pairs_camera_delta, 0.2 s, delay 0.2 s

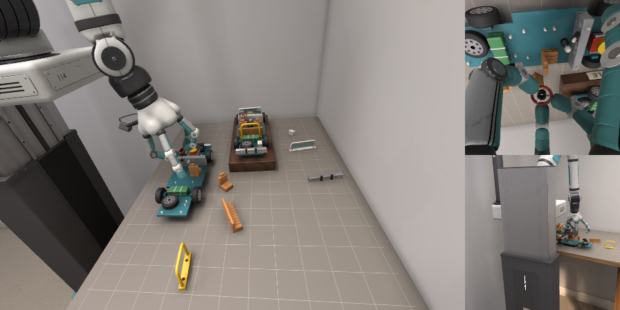R -127 -8 561, 41 72 56, 80 -58 16, 22, tips 0 -20 132, 97 -32 141, 11 15 133, -11 15 132, -97 -32 141. Base. Camera 406, -11 -83 -55

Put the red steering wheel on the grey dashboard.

position x=+23 y=-15 z=+9 rotation rx=+3.8 ry=-16.0 rz=-21.6 grip=-4 thumb thumb_x=+0 thumb_y=+3 thumb_z=-2 index index_x=+0 index_y=+0 index_z=+0 middle middle_x=-2 middle_y=-1 middle_z=-2 ring ring_x=+1 ring_y=-1 ring_z=+0 little little_x=+0 little_y=+0 little_z=+0
